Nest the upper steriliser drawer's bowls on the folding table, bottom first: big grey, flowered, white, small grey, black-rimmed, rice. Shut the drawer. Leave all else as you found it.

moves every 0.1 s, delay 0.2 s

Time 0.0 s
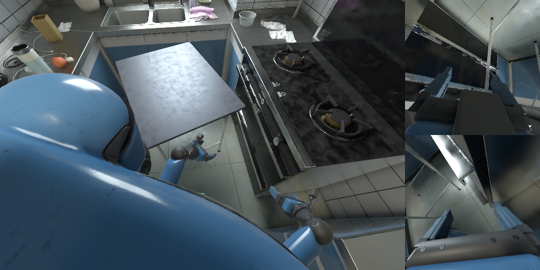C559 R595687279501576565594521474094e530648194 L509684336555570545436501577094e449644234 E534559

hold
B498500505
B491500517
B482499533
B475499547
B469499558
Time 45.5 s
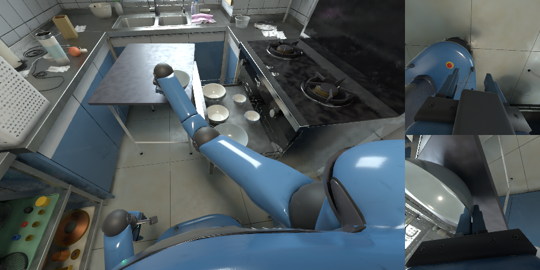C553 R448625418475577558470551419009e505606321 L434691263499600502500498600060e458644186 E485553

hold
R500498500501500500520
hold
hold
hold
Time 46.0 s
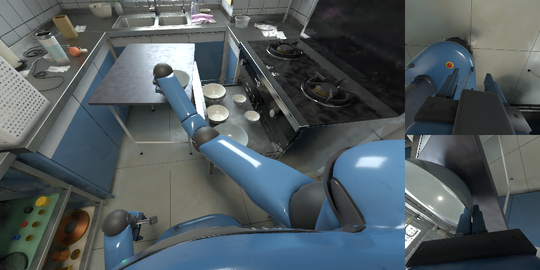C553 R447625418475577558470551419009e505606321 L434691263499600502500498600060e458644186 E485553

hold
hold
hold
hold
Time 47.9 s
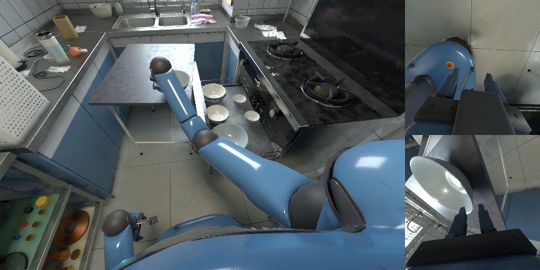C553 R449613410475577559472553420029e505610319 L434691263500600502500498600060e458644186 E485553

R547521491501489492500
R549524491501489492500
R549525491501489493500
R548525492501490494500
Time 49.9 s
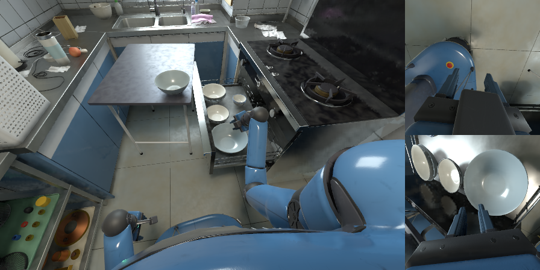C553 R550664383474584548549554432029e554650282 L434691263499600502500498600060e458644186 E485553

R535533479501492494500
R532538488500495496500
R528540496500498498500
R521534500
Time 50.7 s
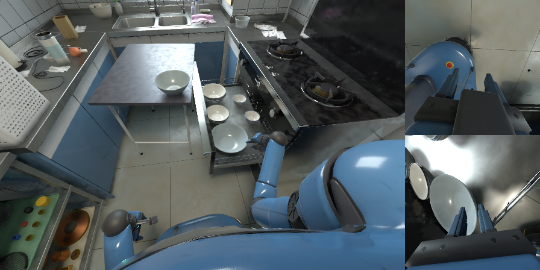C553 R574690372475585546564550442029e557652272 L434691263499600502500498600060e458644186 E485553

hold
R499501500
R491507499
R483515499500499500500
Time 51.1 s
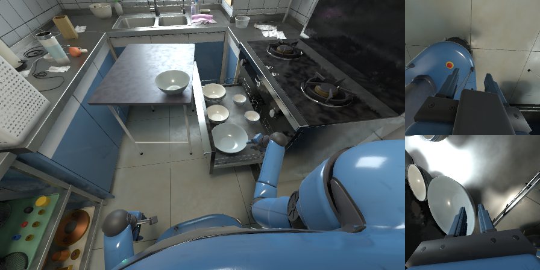C553 R574691372475585546564550442029e557652272 L434691263499600502500498600060e458644186 E485553

R484522504
R488526510
R491525511
R492520509
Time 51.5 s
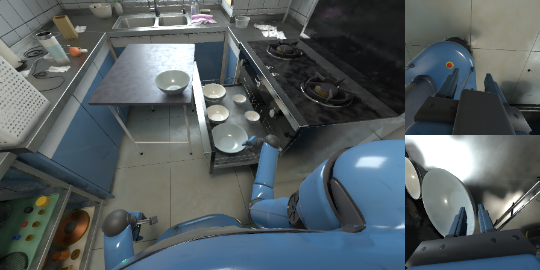C553 R568700374475585546564550442029e556653272 L434691263499600502500498600060e458644186 E485553

R496511506
R499503502
hold
R500500499500500500472
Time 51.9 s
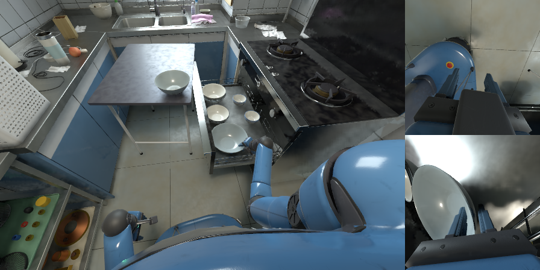C553 R565706377475585546564550442029e556652274 L434691263499600502500498600060e458644186 E485553

hold
hold
R500499500
hold
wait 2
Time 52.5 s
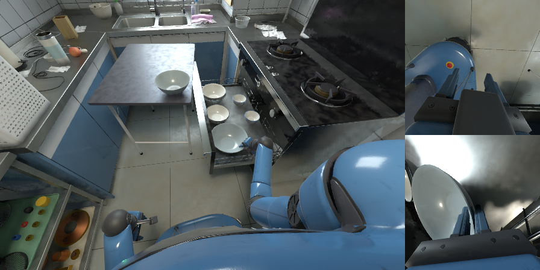C553 R566706376475585546564550442010e556652274 L434691263499600502500498600060e458644186 E485553

hold
hold
hold
R499498500
hold
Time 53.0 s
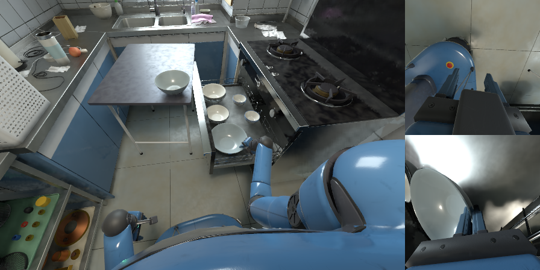C553 R565706377475586545564549441009e556652274 L434691263499600502500498600060e458644186 E485553

hold
hold
R499484498502503501500
R498469496502507501500
R497458496503510502500
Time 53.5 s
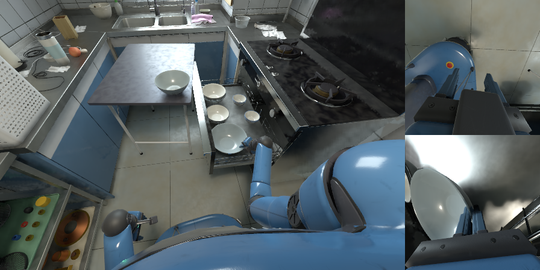C553 R565705376476586545564549441009e555652273 L434691263499600502500498600060e458644186 E485553

R497451496503511503500
R497449495503510503500
R498451496503510502500
R498452496503510502500
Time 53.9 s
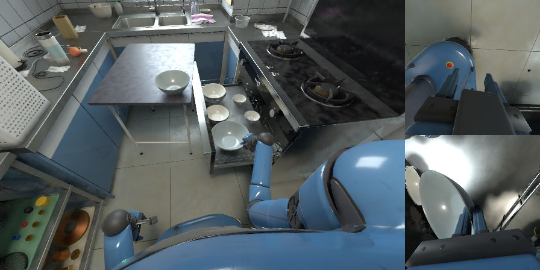C553 R564688374484586548555548432012e553653269 L434691263499600502500498600060e458644186 E485553

R498450498504510502500
R499446500504508503500
R500443504504506502500
R500445515504502502500
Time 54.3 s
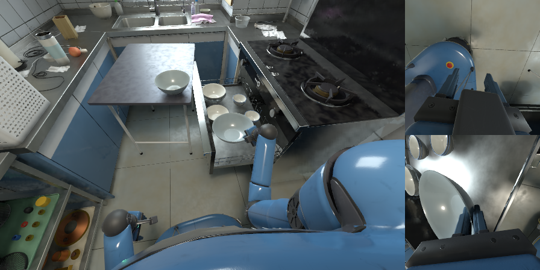C553 R564669371492586550544548424012e553652273 L434691263499600502500498600060e458644186 E485553

R500450526503498502500
R500455535503494502500
R499459540504492502500
R500461541504491502500
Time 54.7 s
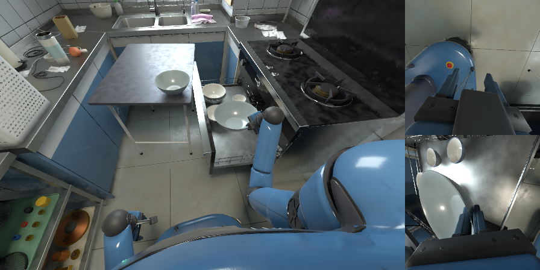C553 R564648379491586550544548424012e557646292 L434691263499600502500498600060e458644186 E485553

R499461540504491502500
R499461540504491502500
R499461540504491502500
R500461539503491502500
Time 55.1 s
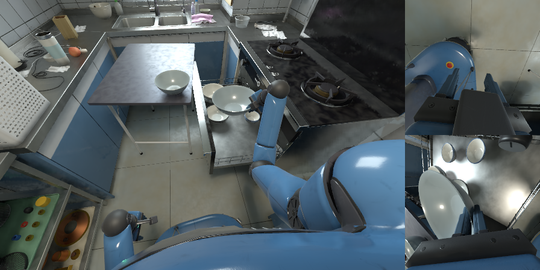C553 R564632397484586548554549431012e561633312 L434691263499600502500498600060e458644186 E485553

R500463536503492502500
R500469529504494502500
R500477521504495502500
R500486510
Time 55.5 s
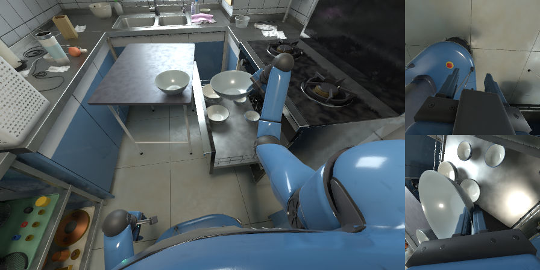C553 R564618413477586545563548439012e564616327 L434691262499600502500498600060e458644186 E485553

hold
R500496500
R499496500502500503500
R499496499503500504500
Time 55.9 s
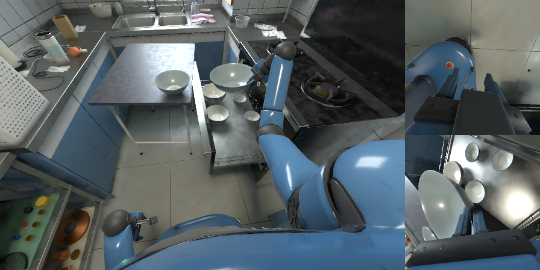C553 R564614418476586546565549442012e565613329 L434691263499600502500498600060e458644186 E485553

hold
R500496499
R499496499502500503500
B503499502
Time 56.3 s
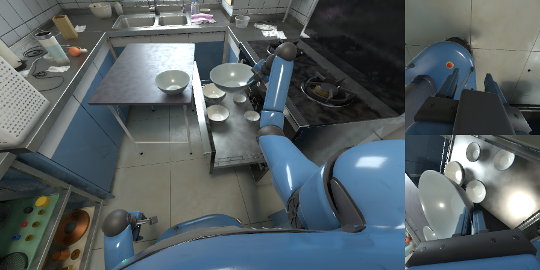C553 R564614418475585547564551442012e565613328 L434691263499600502500498600060e458644186 E485553

B508498506
B514497511
B520495515
R499498501 B525494519
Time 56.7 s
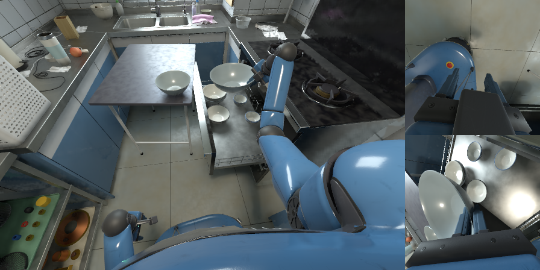C553 R564614418474585547564551443012e564614330 L434691263499600502500498600060e458644187 E485553

B529493523
B533493526
B537492528
B539492530
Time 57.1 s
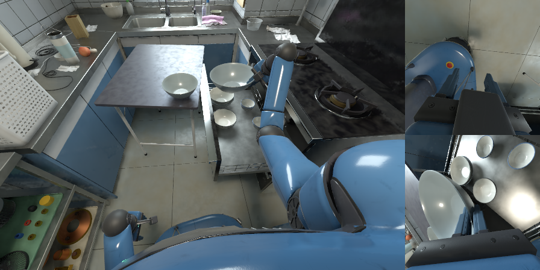C553 R564614418475585547564551442012e564613331 L434691263499600502500498600060e458644188 E485553

B541491532
B541491532
R499496499503500503500 B541491532
B541491532
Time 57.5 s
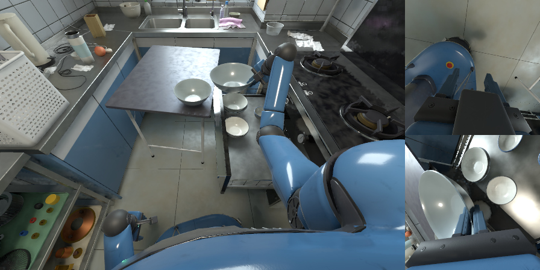C553 R564615418475585547564551442012e564613331 L434691263499600502500498600060e458644188 E485553

B540491531
B537492528
B533492526
B529493523
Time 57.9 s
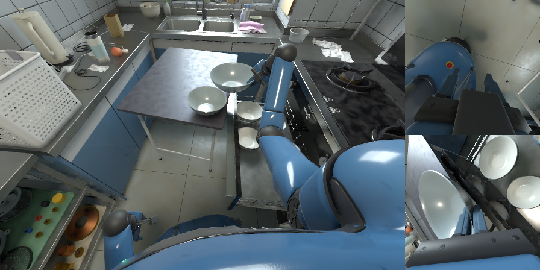C554 R563615418474584547564552443012e564614330 L434691262499600501500499600060e458644187 E485553

B525494520
B521495516
B515496512
B509498507
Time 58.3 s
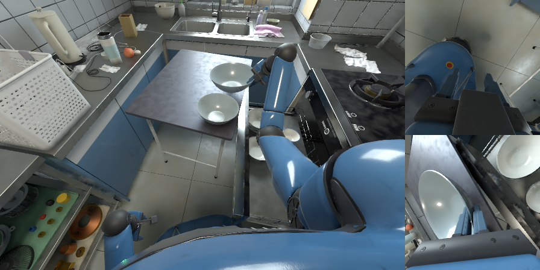C554 R563615418474584547564552443012e565614329 L434691262499600501500499600060e458644187 E485553

hold
hold
hold
hold
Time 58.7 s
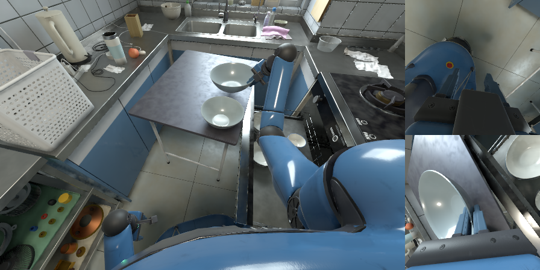C554 R564615418474584547564551443012e565614328 L434691262499600501500499600060e458644186 E485553

hold
hold
hold
R487496496502501502500
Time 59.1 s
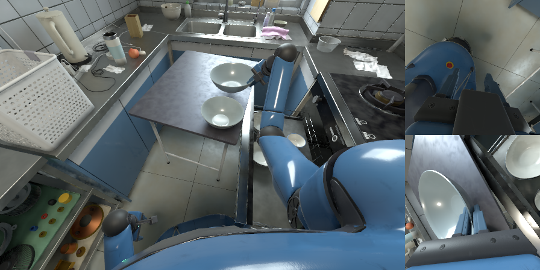C554 R564615418474584547564552443012e565614328 L434691262499600502500498600060e458644186 E485553

R472496495502502502500
R460497494502502503500
R453496494502503503500
R450496493501503503500
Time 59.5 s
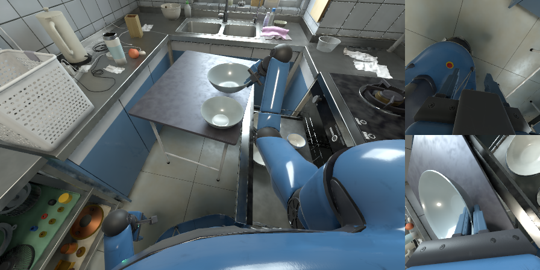C553 R556615416476584548563551441012e559616327 L434691263499600502500498600060e458644186 E485553

R450495493501503503500
R451495493502503503500
R451496493502503502500
R450496493502503502500
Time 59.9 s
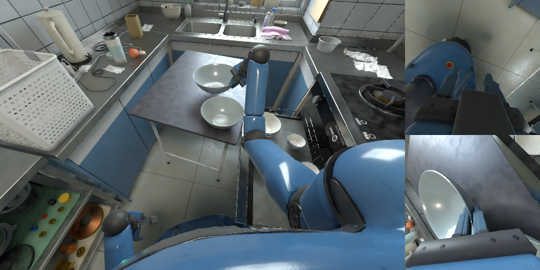C553 R534615414478585548559551437012e547619326 L434691263499600502500498600060e458644186 E485553

R450496493502503503500
R452496493502503503500
R456496493502503503500
R464496494502502503500
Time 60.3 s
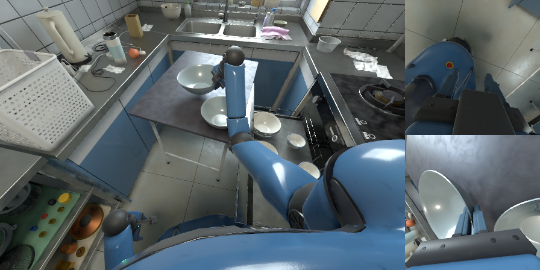C553 R513615411481585549556551434012e534619325 L434691263499600502500498600060e458644186 E485553

R474496496502501502500
R487495498
hold
hold
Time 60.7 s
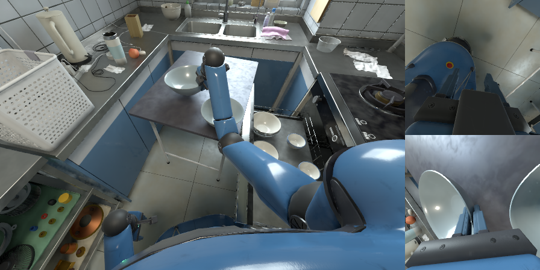C553 R499615409483585549554550432012e527618324 L434691263499600502500498600060e458644186 E485553

R500496499503501502500
hold
hold
hold
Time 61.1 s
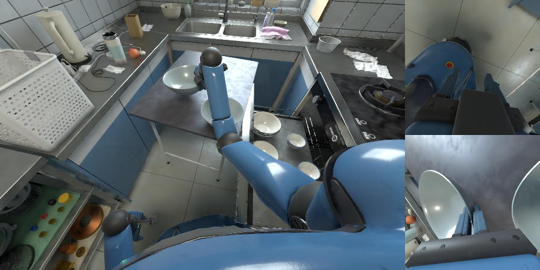C553 R498614409483585550553550432012e527618323 L434691263499600502500498600060e458644186 E485553

hold
R503505501504500505500
R505514502506500507500
R506517501505500506500
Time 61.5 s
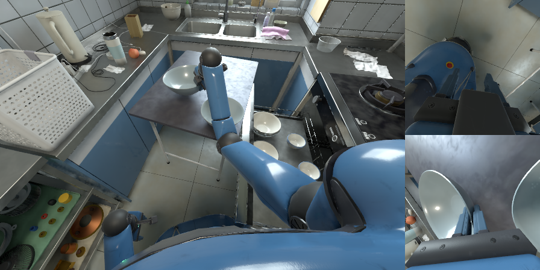C553 R499616410481584551552552433012e528619323 L434691263500600502500498600060e458644186 E485553

R503513500504500504500
R501512499
R500513499
R500507501
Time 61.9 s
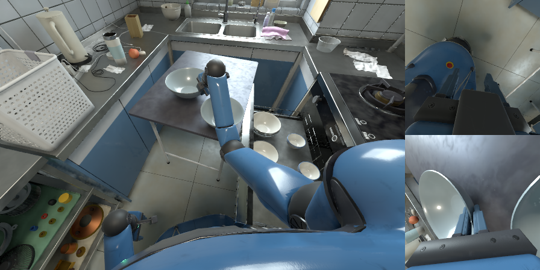C553 R500623411478581554550557435012e531625319 L434691263500600502500498600060e458644187 E485553

hold
R500501500
hold
R500503501500500500520
hold
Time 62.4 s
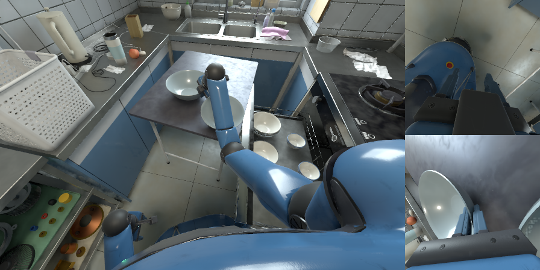C553 R500625411478582554550556434012e531626318 L434691263500600502500498600060e458644187 E485553

hold
hold
hold
hold
